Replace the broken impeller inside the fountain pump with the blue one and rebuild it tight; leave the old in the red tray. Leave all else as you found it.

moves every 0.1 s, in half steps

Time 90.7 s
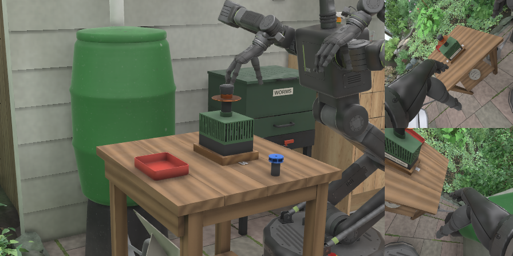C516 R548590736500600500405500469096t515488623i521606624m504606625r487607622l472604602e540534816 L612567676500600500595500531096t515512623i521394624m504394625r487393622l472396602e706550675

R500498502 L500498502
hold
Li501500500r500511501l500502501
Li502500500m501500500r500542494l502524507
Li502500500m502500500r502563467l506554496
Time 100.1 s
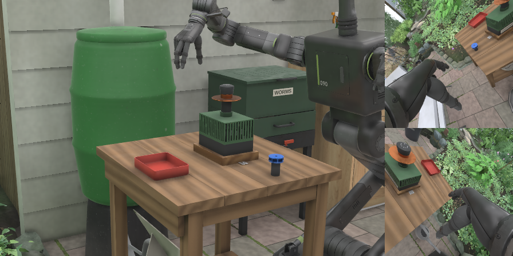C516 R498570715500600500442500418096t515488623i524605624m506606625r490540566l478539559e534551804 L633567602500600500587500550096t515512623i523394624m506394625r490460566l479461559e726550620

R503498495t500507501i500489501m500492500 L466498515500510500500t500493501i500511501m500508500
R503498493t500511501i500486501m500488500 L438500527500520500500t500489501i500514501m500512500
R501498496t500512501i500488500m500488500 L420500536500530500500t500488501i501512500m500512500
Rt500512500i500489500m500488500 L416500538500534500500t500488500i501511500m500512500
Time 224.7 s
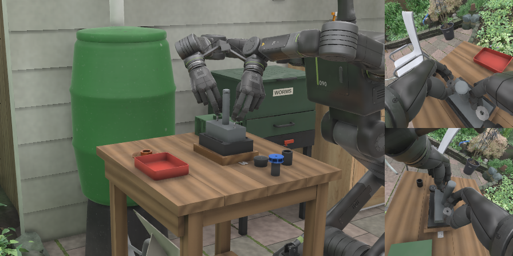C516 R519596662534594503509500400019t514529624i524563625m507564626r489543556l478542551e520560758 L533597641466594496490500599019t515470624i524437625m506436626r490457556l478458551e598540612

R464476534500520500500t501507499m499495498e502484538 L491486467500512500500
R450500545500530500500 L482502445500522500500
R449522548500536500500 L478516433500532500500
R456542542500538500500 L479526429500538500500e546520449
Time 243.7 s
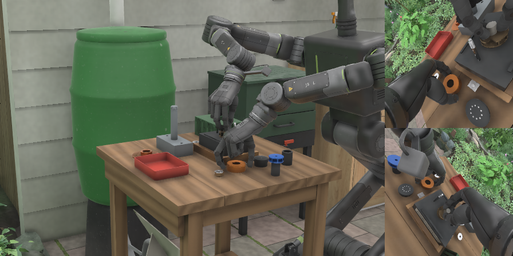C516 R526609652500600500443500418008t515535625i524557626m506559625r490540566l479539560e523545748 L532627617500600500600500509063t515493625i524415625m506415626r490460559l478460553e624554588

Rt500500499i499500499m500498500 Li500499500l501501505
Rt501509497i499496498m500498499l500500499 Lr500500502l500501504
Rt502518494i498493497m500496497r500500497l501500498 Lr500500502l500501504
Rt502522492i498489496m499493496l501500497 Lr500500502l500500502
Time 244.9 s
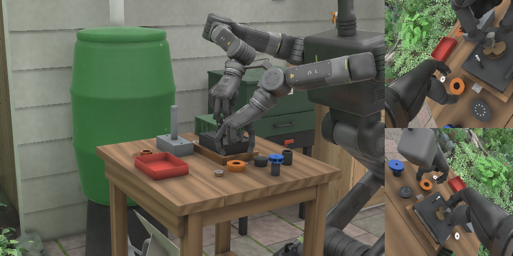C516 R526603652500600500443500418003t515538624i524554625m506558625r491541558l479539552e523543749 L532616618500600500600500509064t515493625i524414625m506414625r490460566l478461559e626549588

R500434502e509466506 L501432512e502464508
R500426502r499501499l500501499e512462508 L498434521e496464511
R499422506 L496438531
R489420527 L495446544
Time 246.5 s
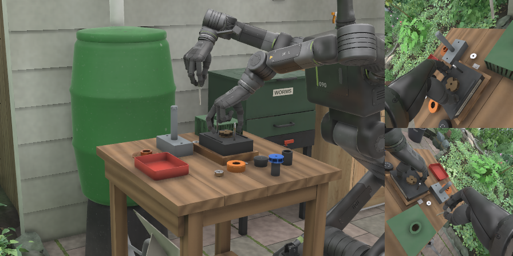C516 R507583696500600500443500418003t515538624i524554625m506558625r490542556l478541551e530543794 L526611652500600499600500509064t515493625i524414625m506414625r490460566l478461559e607541602

R502510502 L504510499
hold
hold
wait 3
R503498497
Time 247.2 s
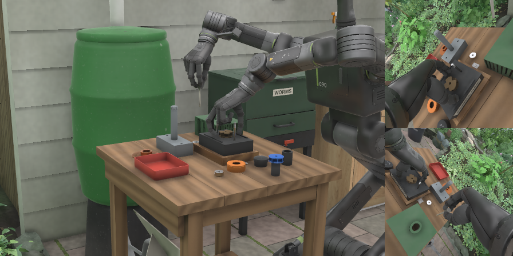C516 R507584696500600500443500418003t515538624i524554625m506558625r490542556l478541551e530544794 L526613652500600500600500509064t515493625i524414625m506414625r490460566l478461559e607542602

R505498497 L503498497
hold
L503498497
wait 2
Lt500496500i500505500m500505500
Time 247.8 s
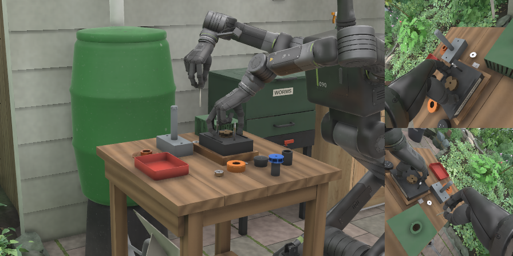C516 R507584696500600500443500418003t515538624i524554625m506558625r490542556l478541551e530544794 L527613652500600499600500509064t515493625i524414625m506414625r490460566l478461559e607542602

hold
Rt502517494m500489495r500501500 Lt500496500i500505500m500505500
Lt500496500i500505500m500505500
Lt500496500i500505500m500505500
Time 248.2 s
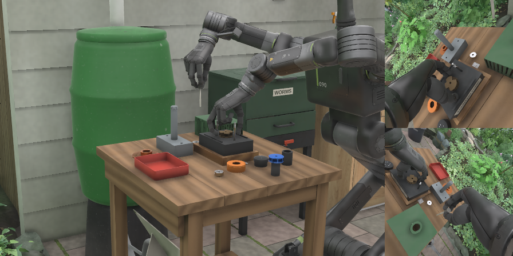C516 R507584696500600500443500418003t515538624i524554625m506558625r490543556l478541551e530544794 L527613652500600499600500509053t515488625i524420625m506420626r490460566l478461559e607542602

Rt501515494i497492497m500490495 Lt500496500i500505500m500505500
Rt501511496i498494498m500492496 Lt500496500i500505500m500505500
Lt500496500i500505500m500505500
Lt500496500i500505500m500506500
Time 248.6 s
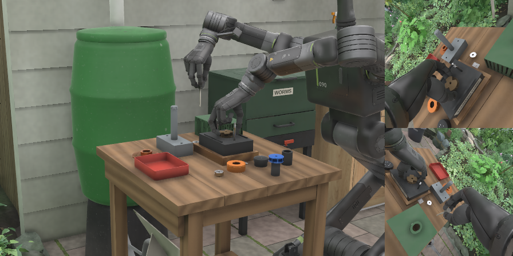C516 R507584696500600500443500418004t515537624i524554625m506558625r490543556l478541550e530544794 L527613652500600499600500509043t515484625i524426626m506426626r490460566l478461559e607542602

Lt500495500i500505500m500505500
Lt500495500i500501500m500501500
Lt500495500
Lt501494499i499505499m500505498
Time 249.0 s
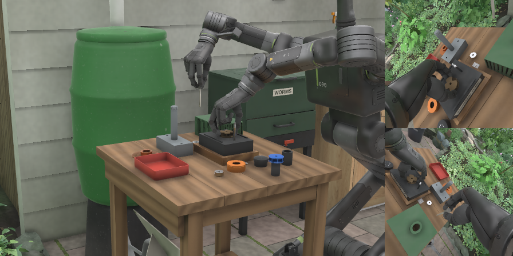C516 R507584696500600500443500418004t515537624i524554625m506558625r490543556l478541550e530544794 L526613652500600499600500509036t515479625i524428626m506428626r490460566l478461559e607542602

Lt501487497i499510498m500510497r500500497l501500498
Lt502481495i499513497m500513496
Lr500500497l501500497
Lt501481495r500500497
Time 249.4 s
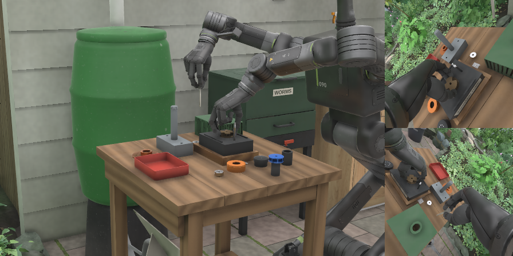C516 R507584696500600500443500418004t515537624i524554625m506558625r490543556l478541550e530544794 L526613652500600499600500509033t515478624i525430625m507430625r490460563l479461557e607542602

Lr500500497l500500498
L504496499r500500497l500500498
L504492499
L504480499r500499497l500499498
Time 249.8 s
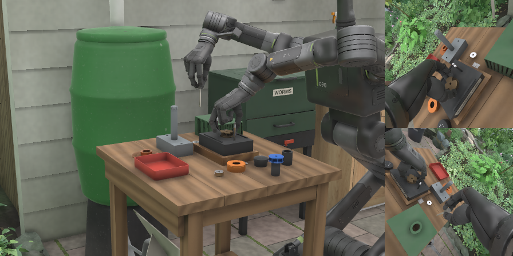C516 R507584696500600500443500418004t515537624i524554625m506558625r490543556l478541550e530544794 L526612652500600499600500509033t515478624i525430625m507430626r490460559l479461554e607542602

L504464501
L504450501l500499498
L502440502r499499498l500499498e511472504
L497444495e509470506
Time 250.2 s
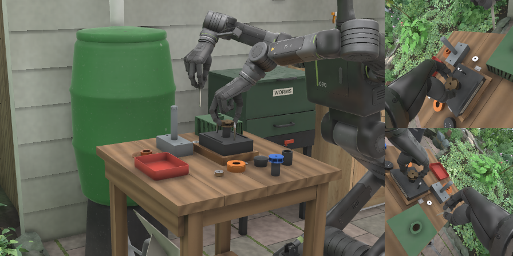C516 R507584696500600500443500418004t515537624i524554625m506558625r490543556l478541550e530544794 L527603652500600499600500509033t515478624i525431625m507430625r490459557l478459552e609538602

L485458485
L464476467m499510496r500498499l500499499
L440488447
L422498431
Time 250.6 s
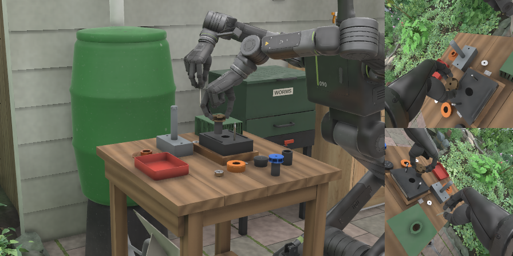C516 R507584696500600500443500418004t515537624i524554625m506558625r490543556l478541550e530544794 L518599645500600500600500509033t515479624i525431625m506431625r490457556l478458551e608537603

L414504424e470534513
L414508424e459538521
L415510426500500502500e457540528
L417514428e450548535
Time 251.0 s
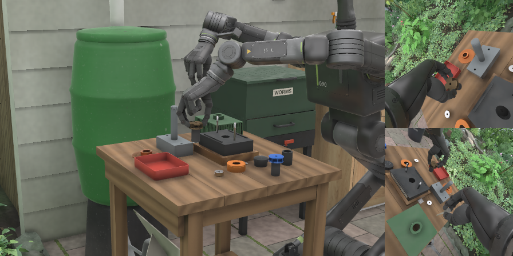C516 R507584696500600500443500418004t515537624i524554625m506558625r490543556l478541550e530544794 L500601630501600500600499509033t515479624i525431625m506431625r490457555l478458551e601544606

R502496500 L417514426e443552547
L425516434
L442518449
L460516464
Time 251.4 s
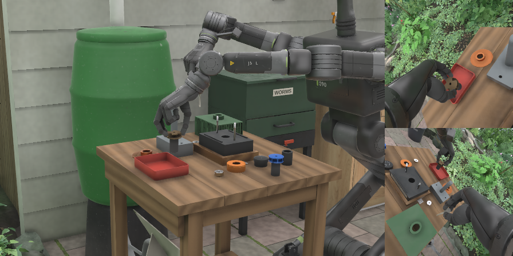C516 R507584696500600500443500418004t515537624i524554625m506558625r490543556l478541550e530544794 L486605618501600500600499509033t515479624i525431625m506431625r490457555l478458551e590554616

L479516478
L492514490
L499510496
L502504500
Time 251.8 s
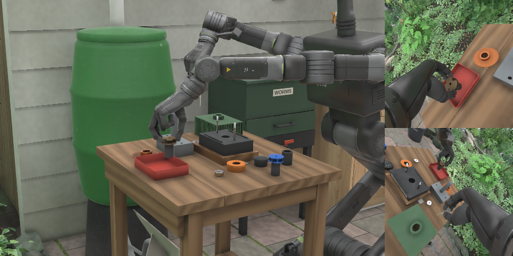C516 R507584696500600500443500418004t515537624i524554625m506558625r490543556l478541550e530544794 L484608616500600500600500509033t515479624i525431625m506431625r490457555l478458551e586559621

L504500501
hold
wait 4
L504496501
hold
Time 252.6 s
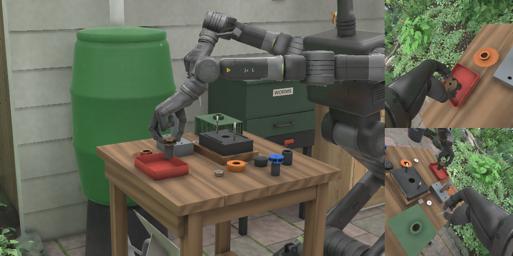C516 R507584696500600500443500418004t515537624i524554625m506558625r490543556l478541550e530544794 L484608616500600500600500509033t515479624i525431625m506431625r490457555l478458551e586559621

Rt502512496m500491495
hold
hold
L504508499
L503520497
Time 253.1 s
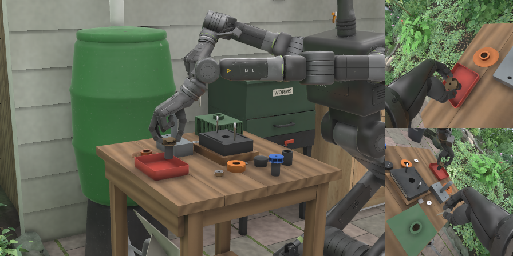C516 R507584696500600500443500418004t515537624i524554625m507558624r490543556l478541550e530544794 L484609616500600500600500509033t515479624i525431625m506431625r490457555l478458551e586559621

L503530497
L503530497
Rt501513495m499490495 L504526499
Rt502514495 L504516499
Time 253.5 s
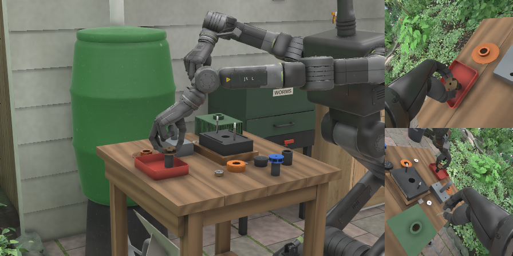C516 R507584696500600500443500418004t515537624i524554625m506558624r490543556l478541550e530544794 L484615615500600500600500509033t515479624i525431625m506431625r490457555l478458551e586562621

Ri498493497 L504508501
L504504501
hold
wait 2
L504498501t500490498i499505499m500505499
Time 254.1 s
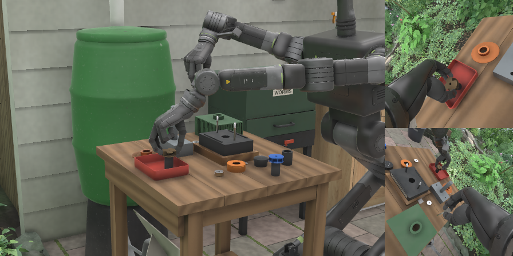C516 R507584696500600500443500418004t515537624i524554625m506558624r490543556l478541550e530544794 L484617615500600500600500509033t515479624i525431625m506431625r490457555l478458551e586563621

Lt500499500i500501500m500501500
L504498499500498500500t500501500i500499500m500499500
L504494499t500501500i500498500m500498500
L504482499t500501500i500498500m500498500
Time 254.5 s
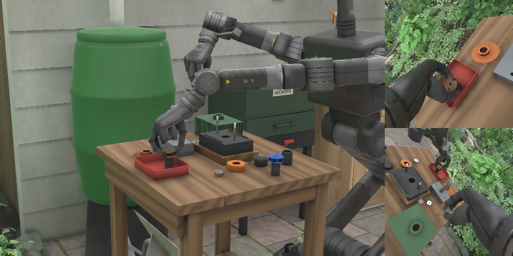C516 R507584696500600500443500418004t515537624i524554625m506558624r490543556l478541550e530544794 L484617615500600500600500510037t515481624i525429625m506429626r490457555l478458551e586563621

L506468499500502500500t500502500i500497500m500497500
L518458498t500508500i500491500m500492500r500502504l500502503
L536456496t500506500i499491500m500491500l500501503e531464454
L563462491t500504500r500502507l501502505e558452426
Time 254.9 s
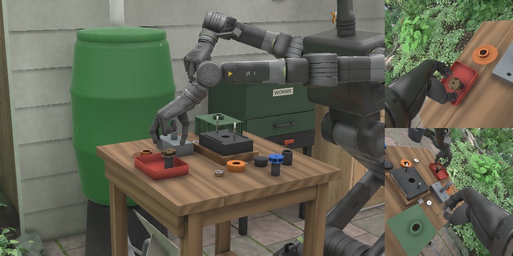C516 R507584696500600500443500418004t515537624i524554625m506558624r490543556l478541550e530544794 L486610615500600500600500509050t515487624i524421626m506421626r490459559l478459553e589559617

L587474488l501501504
L604484488r500500502l500500503
L612490488m501500500r500500502l500500502
L614496488r500500502l500500502e598476430
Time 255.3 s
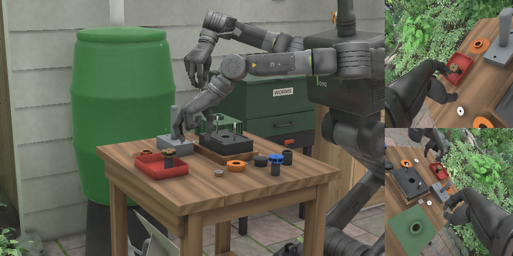C516 R507584696500600500443500418004t515537624i524554625m506558624r490543556l478541550e530544794 L505606613500600500600500509054t515488624i524419626m506418626r490459563l478460557e606550599

L614498486e600478440
L616500486r500500502e595484449
L614502486
L614504488l501501501
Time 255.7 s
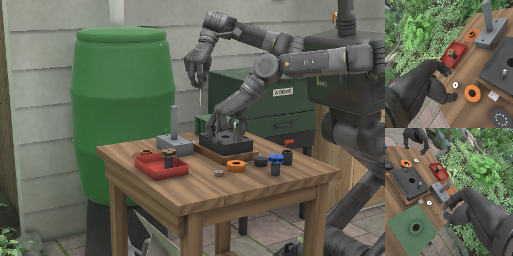C516 R507584696500600500443500418004t515537624i524554625m506558624r490543556l478541550e530544794 L527606610499600500600501509054t515488624i524419626m507418626r490460566l478460559e626547588

L614506486
L608508487
L602512489e594512480
L586512490e581512487
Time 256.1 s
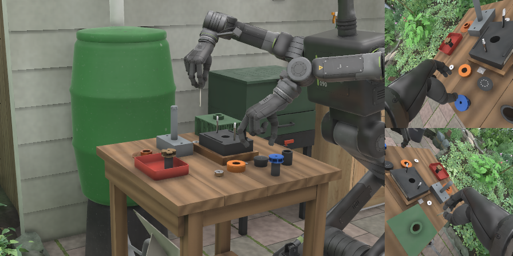C516 R507584695500600500443500418004t515537624i524554625m506558624r490543556l478541550e530544794 L549609608500600500600500509054t515488624i524419626m507418626r490460566l479461560e647549582

L566510492e560510493
Rt501514496 L542512495
L522512499
L510512500
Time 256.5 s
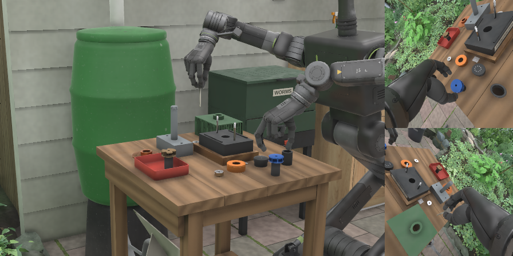C516 R507584695500600500443500418004t515537624i524554625m506558624r490543556l478541550e530543794 L558611607500600500600500509054t515488624i524419626m507418626r490460566l479461560e656551581

L504508501
L502504500
hold
hold
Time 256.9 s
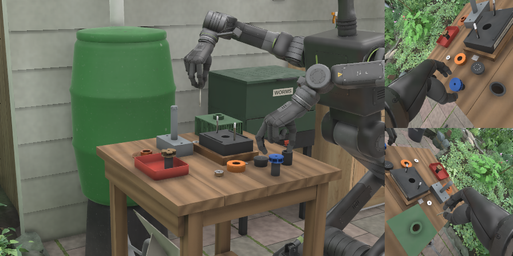C516 R507584695500600500443500418004t515537624i524554625m506558624r490543556l478541550e530543794 L559613607500600500600500509054t515488624i524419626m507418626r490460566l479461560e656552581

hold
hold
L500498502
L498498502
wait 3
L502506502t500498500i500501500m500501500
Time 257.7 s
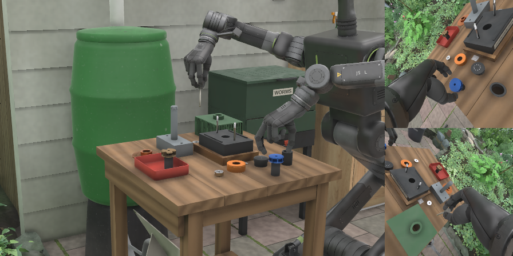C516 R507584695500600500443500418004t515537624i524554625m506558624r490543556l478541550e530543794 L558613607500600500600500509054t515488624i524419626m507418626r490460566l479461560e656552581

L502516502t501491500i500504500m500505499r500500499l500500499
L502520502t500496500i500502500m500502500r500500499l500499500
L500518500t500501500i500499500r499500500l500500501
L500512500i500499500r500500501l500500501
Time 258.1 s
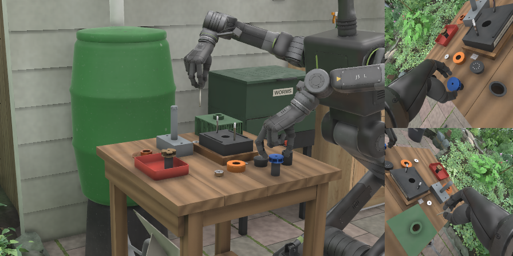C516 R507584695500600500443500418004t515537624i524554625m506558624r490543556l478541550e530543794 L558616607500600500600500509047t515483624i524421626m507421626r490460566l479461559e655553581

L502508500i500499500
L502502502
Lt500501500
hold
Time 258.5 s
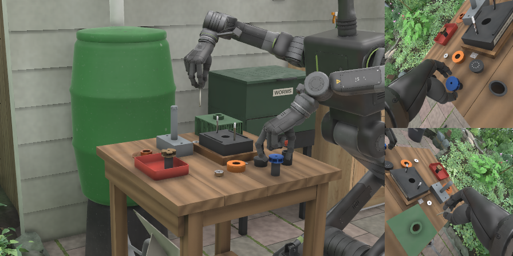C516 R507584695500600500443500418004t515537624i524554625m506558624r490543556l478541550e530543794 L558618607500600500600500509050t515486624i524420626m507421626r490460566l479461560e655554581

hold
Lt500495500i500505500m500506500
hold
Lt500495500i500505500m500506500
Lt500496500i500506500m500506500
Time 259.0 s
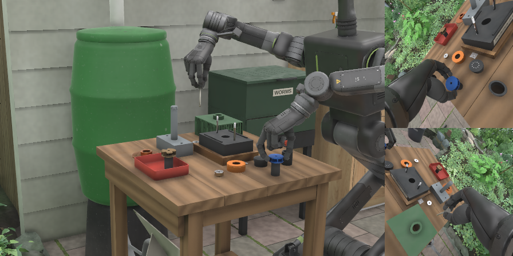C516 R507584695500600500443500418004t515537624i524554625m506558624r490543556l478541550e530543794 L558618607500600500600500509040t515481625i524426626m507428626r490460566l479461560e655554581

Lt500496500i500505500m500506500
Lt500501500i500506500m500506500
Rt501514495i498494498 Lt500496499i500502499m500502499
Lt501487498i499505499m499504498r500500497l500500498
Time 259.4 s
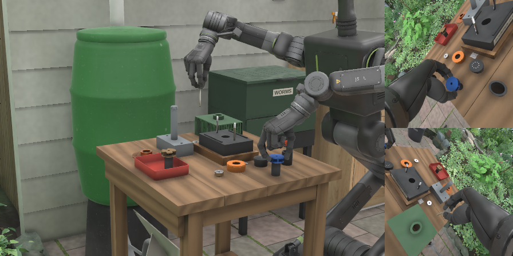C516 R507584695500600500443500418004t515537624i524554625m506558624r490543556l478541550e530543794 L558618607500600500600500509036t515482625i524429625m507431626r490460566l479461560e655554581

Lt502478495i499507498m499507497l501500497
Lt502478495i499509498m499509497r500500497
Lt501479495i499511497m500510496r500500497l501499497
Lr500500497
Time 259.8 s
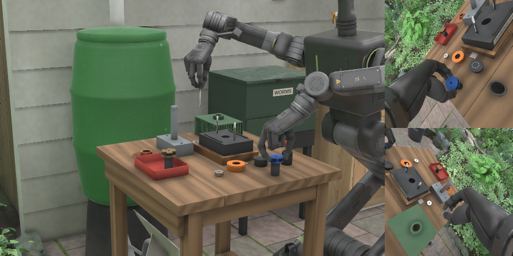C516 R507584695500600500443500418004t515538624i524554625m506559624r490543556l478541550e530543794 L558618607500600500600500509034t515479624i524429625m506431625r490460562l479460556e655554581

L500494500r500500497l500500498
L500490500m500510497r500500497l500500498
L500480502
L499466506r500499497l500499498
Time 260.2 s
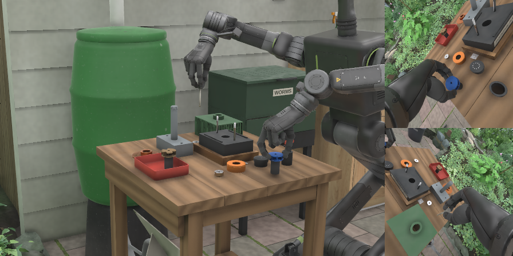C516 R507584695500600500443500418004t515538624i524554625m506559624r490543556l478541550e530543794 L558616607500600500600500509034t515479624i524430625m506431625r490460559l479460554e655553581

L490446519
L475428538e467462507
L461418557r499499499l500499498e448452513
L454420571e434450518
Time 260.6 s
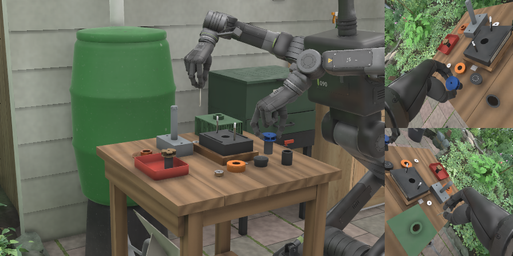C516 R507584695500600500443500418004t515538624i524554625m506559624r490543556l478541550e530543794 L553602615500600500600500509034t515479624i524430625m506432625r490459557l478459551e650547583

L447426579e425450524
L446432581r500498499e423448531
L442436584
L443444586
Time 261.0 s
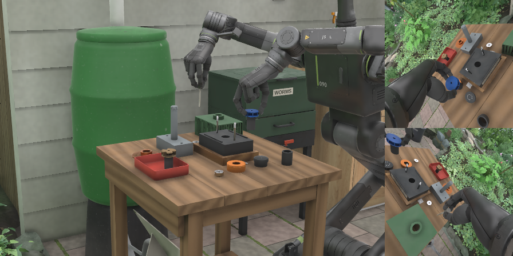C516 R507584696500600500443500418004t515538624i524554625m506559624r490543556l478541550e530544794 L541589631500600500600500509034t515479624i524430625m506432625r490457556l478458551e634537589

L441456588500500502500
L440470591e414470555
L446498581e421484552
L457530566e430502544
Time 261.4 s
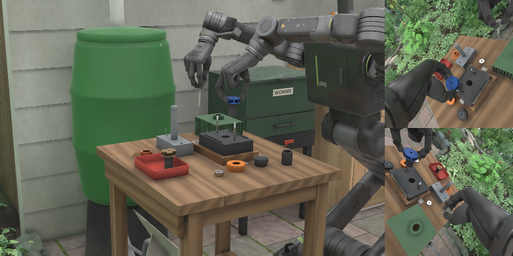C516 R507584696500600500443500418004t515538624i524554625m506559624r490543556l478541550e530544794 L529586648500600500600500509033t515479624i524430625m506432625r490457556l478458551e618531599

L472556543e448520525
L486564521e468524511
L497556507
L502542502
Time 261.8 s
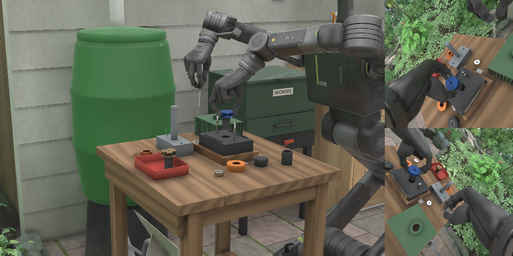C516 R507584696500600500443500418004t515538624i524554625m506559624r490543556l478541550e530543794 L526598652500600500600500509033t515479624i524430625m506432625r490457556l478458551e610535602

L504524499
L502512500
L502504498
hold
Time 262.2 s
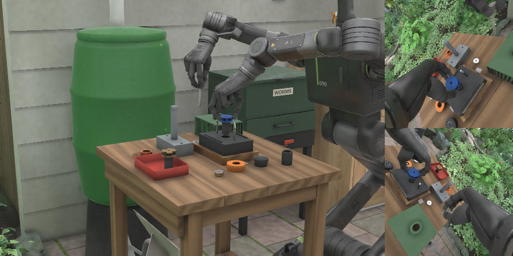C516 R507584696500600500443500418004t515538624i524554625m506559624r490543556l478541550e530543794 L526601652500600500600500509033t515479624i524430625m506432625r490457556l478458551e609537602

L504498499
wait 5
L503498497
hold
hold
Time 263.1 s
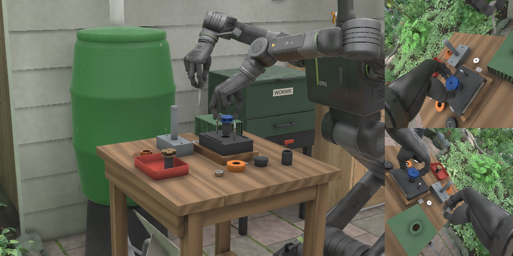C516 R507584696500600500443500418004t515538624i524554625m506559624r490543556l478541550e530543794 L526601652500600500600500509033t515479624i524430625m506432625r490457556l478458551e609537601

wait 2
L502498498
L501498496
L499500494
L499504494
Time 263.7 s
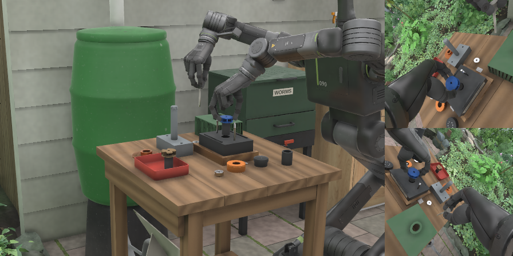C516 R507584696500600500443500418004t515538624i524554625m506559624r490543556l478541550e530543794 L526601651500600500600500509033t515479624i524430625m506432625r490457556l478458551e609538601

L501508496
L502508498
L502508500
L502508500500500500500
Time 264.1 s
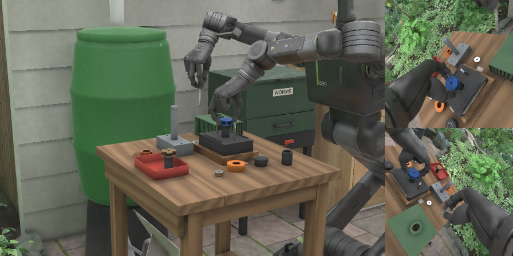C516 R507584696500600500443500418004t515538624i524554625m506559624r490543556l478541550e530543794 L526603651500600500600500509033t515479624i524430625m506432625r490457556l478458551e609539601

L504512499
L502496500
L502496498
hold
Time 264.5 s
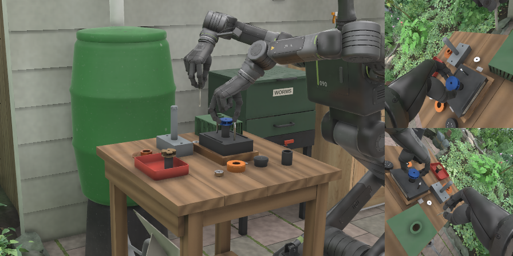C516 R507584696500600500443500418004t515538624i524554625m506559624r490543556l478541550e530543794 L526603651500600500600500509033t515479624i524430625m506432625r490457556l478458551e609539601

hold
hold
hold
Rt500514495
